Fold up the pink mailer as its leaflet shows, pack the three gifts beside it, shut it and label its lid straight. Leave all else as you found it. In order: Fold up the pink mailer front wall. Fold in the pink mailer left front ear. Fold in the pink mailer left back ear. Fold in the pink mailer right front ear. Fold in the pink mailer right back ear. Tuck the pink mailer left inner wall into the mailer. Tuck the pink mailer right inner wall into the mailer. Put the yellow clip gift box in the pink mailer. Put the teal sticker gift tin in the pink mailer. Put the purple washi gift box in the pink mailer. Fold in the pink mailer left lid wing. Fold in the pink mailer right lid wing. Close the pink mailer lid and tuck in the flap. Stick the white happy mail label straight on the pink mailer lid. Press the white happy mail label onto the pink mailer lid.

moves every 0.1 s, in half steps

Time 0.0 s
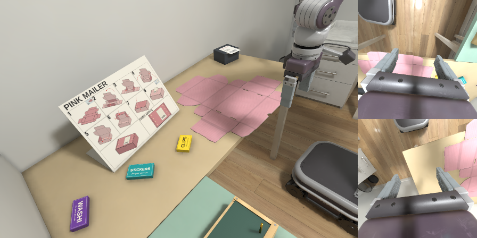C539 R637603507500600500424500435094e679494491 L577600378500600500423500436094e618491395

R502498500 L502498500
R502498500 B500502500
B500509501
B501519502
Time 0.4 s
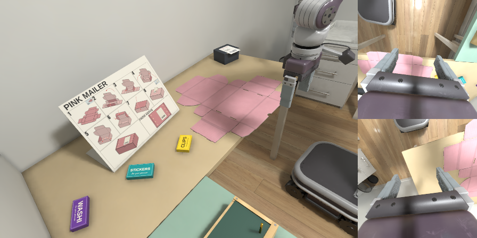C539 R636603507500600500424500435094e678494491 L576600377500600500423500436094e617491394

B501528503
B501537503
B501545504
B501552504
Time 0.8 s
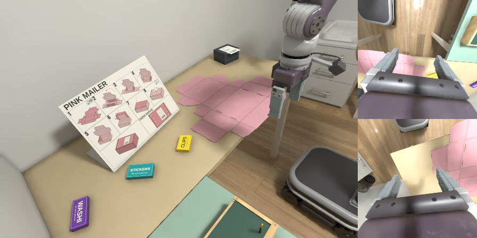C539 R621603495500600500425500434094e666494481 L563600365500600500424500435094e606491384

B501557505
B501562506
B502565506
B502567506
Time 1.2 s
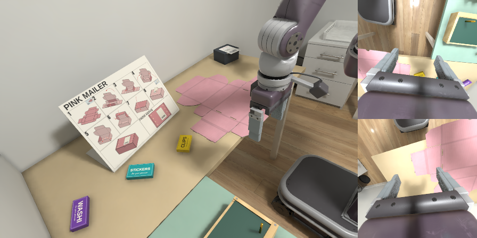C539 R600603477500600500426500433094e646494465 L544600346500600500425500434094e587491367

B502568506
B501567506
B501565506
B501562506
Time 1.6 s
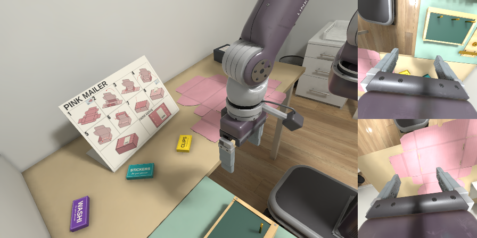C539 R578603458500600500427500432094e624494446 L524600326500600500426500433094e567491347

B502557506
B502551505
B501544504
B501536503
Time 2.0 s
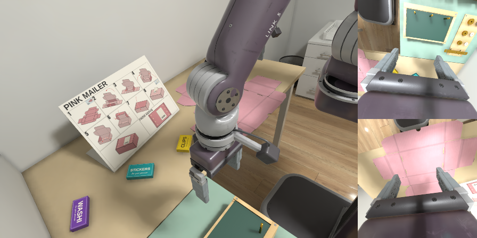C539 R563604445500600500428500431094e607493432 L510600312500600500427501432094e551491332

B501527502
L506496502 B501518502
hold
hold
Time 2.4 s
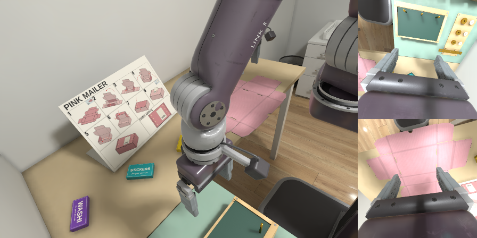C539 R556603439500600500428500430094e600493426 L504600306500600500427501431094e546490326

hold
hold
hold
hold
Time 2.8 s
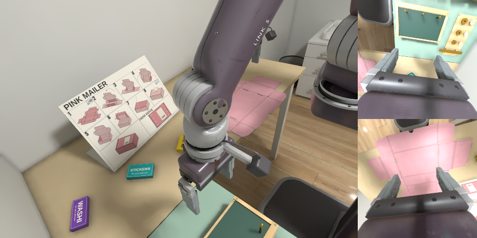C539 R557603439500600500428500430094e600494426 L505600306500600500427500431094e545491326

hold
hold
hold
R504502500 L504500500
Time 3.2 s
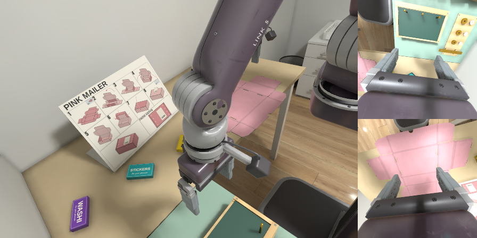C539 R557603439500600500428500430094e600494426 L505600306500600500427500431094e545491326

R502512500e500514498 L502512500e498514498
R502528500e500530498 L502528500e500532500
R502542500e498544500 L502544500e498546500
R502552500e494550500 L502552500e494550496
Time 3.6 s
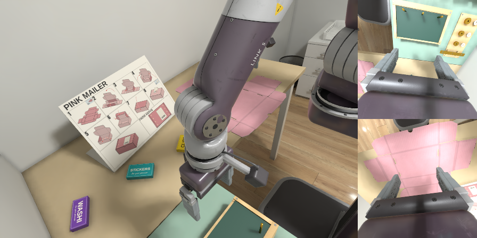C539 R556610439500600500428500430094e600499426 L505607306500600500427500431094e545496326

R502550500e496548500 L504550500e494548496
R502544500e498544500 L504542500e498544500
R504540500e500542500 L502538500e500542500
R504540500e500542500 L502538502e500542500
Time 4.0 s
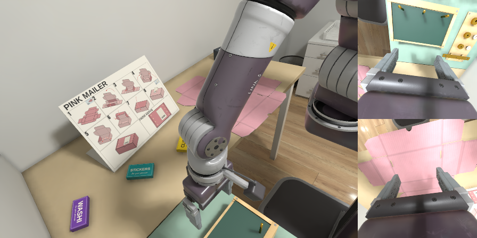C539 R557620439500600500428500430094e599509426 L505617306500600500427500431094e545506325

R504534500e504538498 L502532502e502540502
R502518500e506526498 L504518500e506528502
hold
hold
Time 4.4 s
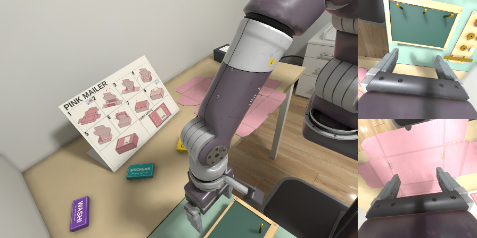C539 R557624439500600500428500430094e600514426 L505620306500600500427500431094e546511326

L502498500
hold
hold
E488498
E462494
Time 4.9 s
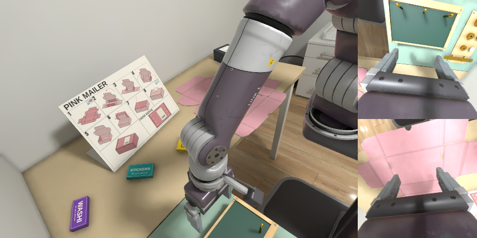C539 R557624439500600500428500430094e600514426 L505620306500600500427500431094e545511326

E428488
E399484
E386482
E392483
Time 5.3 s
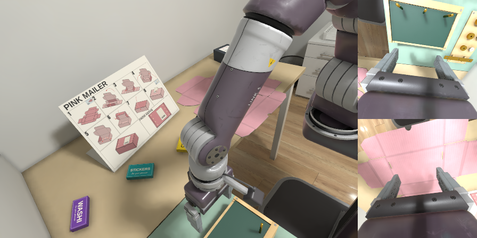C539 R557624439500600500428500430094e600514426 L505620306500600500427500431094e545511326

E418487
hold
hold
hold
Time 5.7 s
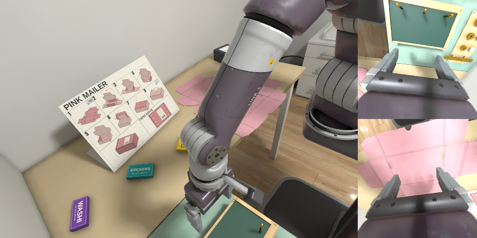C539 R557624439500600500428500430094e600514426 L505620306500600500427500431094e545511326

hold
hold
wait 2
R509504492500486500492 L514506545505500496492
R517510483500470500484 L528514591508500491484
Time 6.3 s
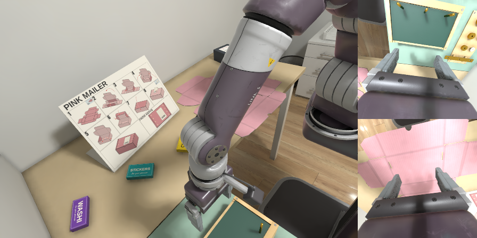C539 R557624439500600500429500430090e600514426 L505621307500600500427501431092e545511327

R522514479500464500500 L536520613510500490500
R521516478500464500492 L536518613511500491492
R519514476500464500500 L534520614511500491500
R521514478500464500493 L533518613511500491493
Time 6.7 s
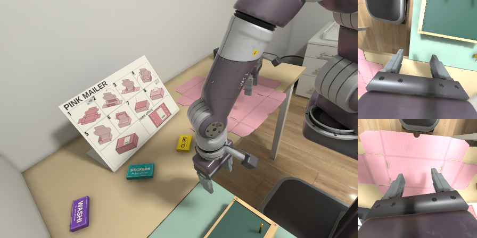C539 R561628434500600500452500412070e600514424 L512625332508599507428511432070e544511336

R521514478500464500500 L536518613511500488500
R521514478500464500492 L537518614512498490492
R521514478500464500500 L534520614512498490500
R522514479500464500492 L534518614512500490492
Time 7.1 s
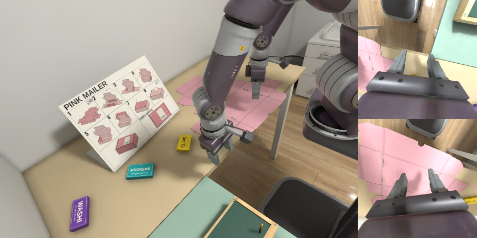C539 R564630430500600500473501404055e600514422 L518629352514598513429519432055e542513346

R519514479498464501500 L536518613512500490500
R521514478498464501492 L536518613512500490492
R521512478500464500500 L534518614512500490500
R521512478500466500492 L536518613514498489492
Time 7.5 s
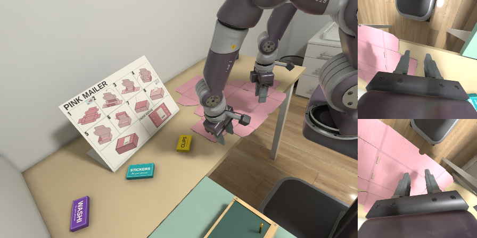C539 R568634425500600500502500400039e600515419 L525634378523595520431530434039e540517358

R521514478500464500500 L536518613512498490500
R521514478500464500492 L534518614512500490492
R521514478500464500500 L534518614512500490500
R521514478500466500493 L536518613512498490493
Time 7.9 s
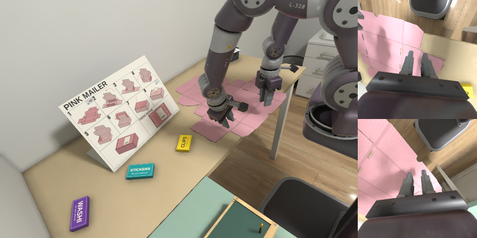C539 R572637420500600501528501404023e599515417 L532638401530592527434540437023e540523371

R521514478500464500500 L536516613512498490500
R519514476500464500493 L536516613514500489493
R521514478499464498500 L534518611515500490500
R521514478499464498492 L534518611512498490492
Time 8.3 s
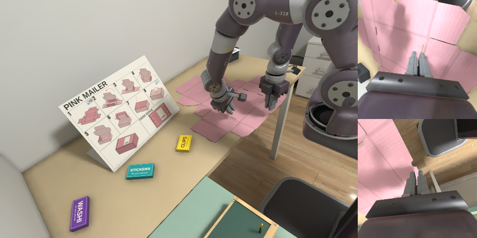C539 R576640416500600501552500414008e599517414 L538642424536587534437549440008e541532383

R521514478498464501500 L533516613512498490500
R519516479498468501500 L532518605512500490500
R511520488500480500500 L522528568
R503522497500492500500 L510534528
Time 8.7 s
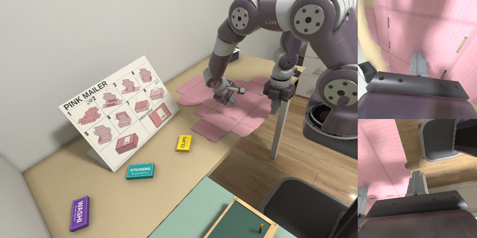C539 R579644412500600500569500428000e597519412 L544647444542582539441557443000e543541394

R500514500 L504530505501498502500
R502504499 L503520500
L504518502500498503500
L504522502497500503500
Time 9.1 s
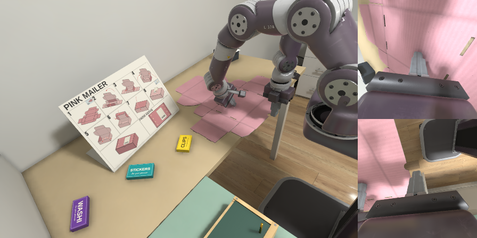C539 R579646412500600500569500428000e596521412 L544650445541582540440557443000e543545395

L504522502
hold
hold
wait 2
R498498504
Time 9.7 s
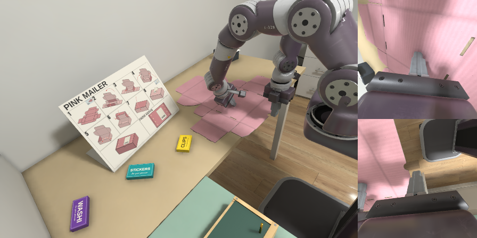C539 R579646412500600500569500428000e596521412 L544651445540583539440556443000e543545395

R497498505
hold
hold
hold
R495524509 L504522502
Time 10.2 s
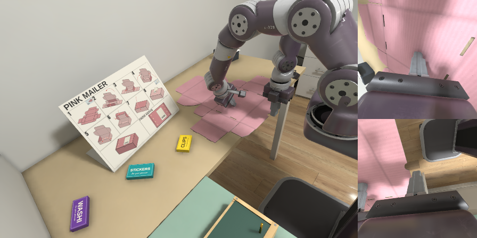C539 R579646412500600500569500428000e596521412 L544651445540583539440556443000e543545395

R489544515
R489540515 L503524500
R490518510
R490504513
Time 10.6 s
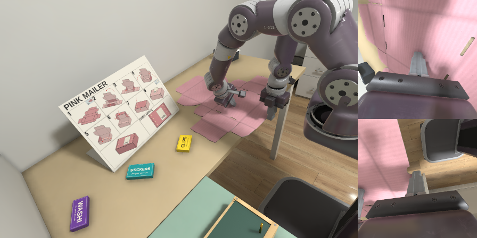C539 R577653415500600500569500428000e591527414 L544651445541583539440556443000e543545395

R487500516
R489496512
R489492509
R489486509 L507524499
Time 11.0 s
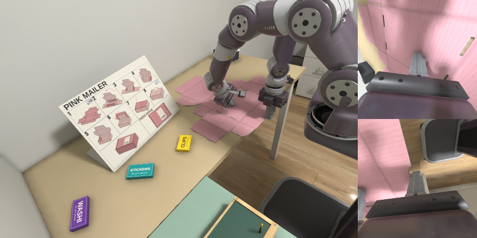C539 R577652416501600500569499428000e591527415 L544651445540583540440556443000e543545395

R489480509
R488474510
R486470511
R483466514
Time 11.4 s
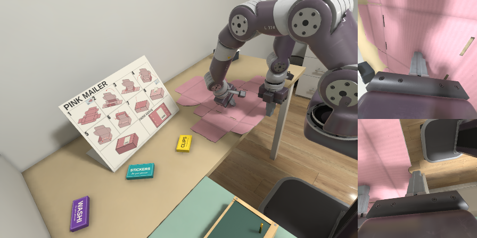C539 R576648416501600500569499428000e594523415 L544651445540583540440556443000e543545395

R481464518
R478466521
R477468522
R475472526
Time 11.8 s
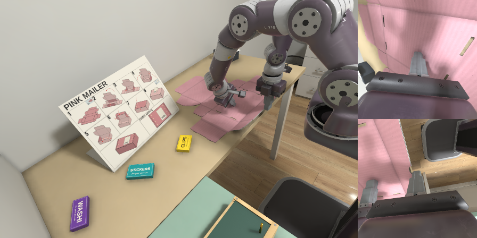C539 R574641419501600500569499428000e597519417 L544651445540583540440556443000e543545395

R476476525
R498486507
R518496490
R521500488
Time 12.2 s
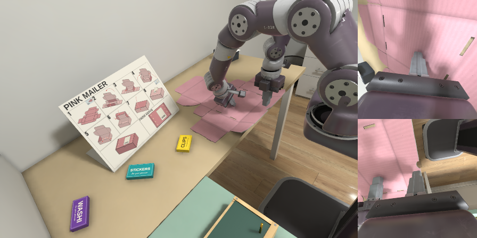C539 R573638420500600500569500428000e599516417 L544651445540583539440556443000e543545395

hold
hold
hold
R519510495500498500540
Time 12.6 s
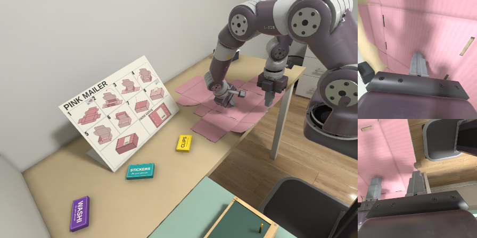C539 R574638419500600500569500428000e600516416 L544651445540583539440556443000e543545395

R537518495500498500540
R536518519500498500540
R522512549500500500540
R512512562500500500540
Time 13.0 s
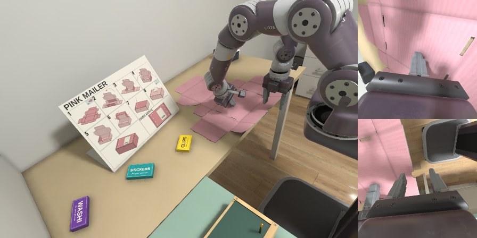C539 R581641422500600500570500429075e600517419 L544651445540583540440556443000e543545395

R511516564500500500519
R511524558
R510532554
R508540551
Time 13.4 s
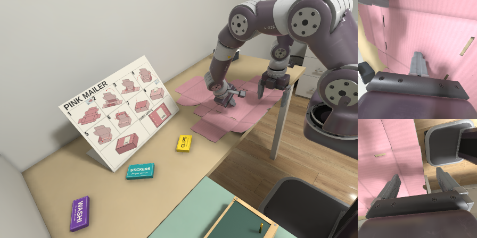C539 R583645434500600500570500429094e599521429 L544651445540583539440556443000e543545395

R505538547
R493518539
R483492530
R479468525504500502500
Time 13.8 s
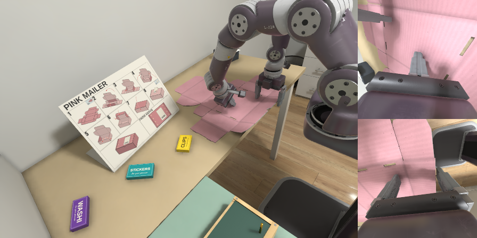C539 R582649442500600500570500429094e598525435 L544651445540583539440556443000e543545395

R476456525507500505500
R470454530509500508500
R467460535510502512500
R464468538511502514500
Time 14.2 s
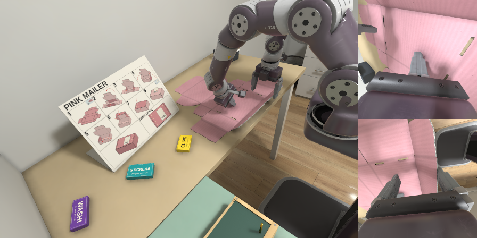C539 R578640446496600505570507429094e603518434 L544651445540583540440556443000e543545395

R461474540514500514500
R461484540514500514500 L507524499497500500500
R465494534513500513500
R478516523
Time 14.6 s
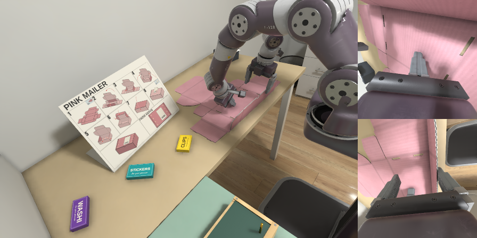C539 R571637453487598513569518430094e605517433 L544651445540583540440556443000e543545395

R489536512504500505500
R495548507
R495548504500500500500
R497536505495502494500
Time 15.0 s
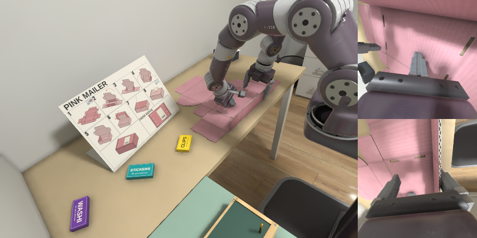C539 R571644453486598514569520430094e603525434 L544651445540583540440556443000e543545395

R497526505487502487500
R497522505480500482500
R498524504478500479500
R498520501480500482500
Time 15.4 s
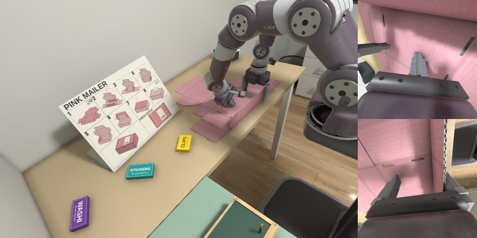C539 R571650454499600502570503428094e594528441 L544651445540583540440556443000e543545395

R499518498487500490500
R499516498493500495500
R500516500496500495500
R500518500496500495500
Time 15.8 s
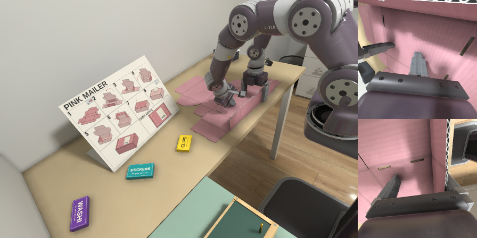C539 R571652454503600497570495429093e593531443 L544651445540583540440556443000e543545395

hold
hold
R500520500 L499504498499500498500
R500524500 L488484492499498498500
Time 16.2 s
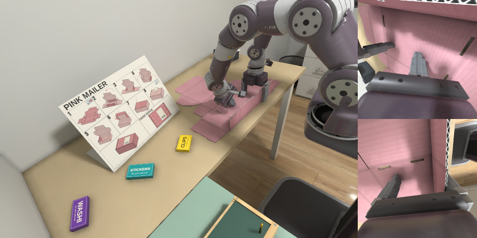C539 R570652454503600498570496429092e593531443 L544650445540582540440557443000e543545395

L470478460495496507500
L450478427488496517500
L442482408485498523500
L441484406483498524500
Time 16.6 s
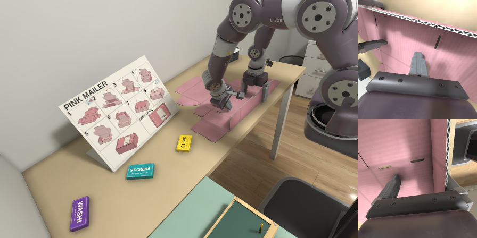C539 R570652454502600498570497429092e593531443 L537646434533587537438549439000e541536388

L444484404485496525500
L452484400483496527500
L464488400478496533500
L478492407478498539500
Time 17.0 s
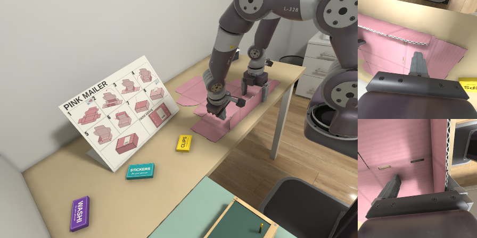C539 R570652454502600498570497429092e593531443 L526643411512596527431527432000e543526378

L498494419483498532500
L516496435491498523500
L533502455494498518500
L544508474496500517500
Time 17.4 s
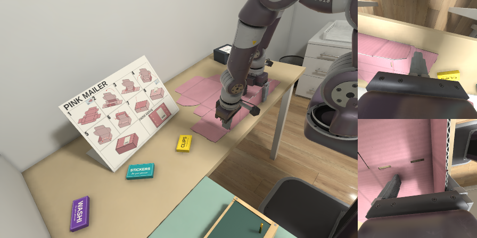C539 R570652454502600498570497429092e593531443 L529642397493598520429509430000e553522370

L548514499493500514500
L546520522492500509500
L535524539494500505500
L517524549
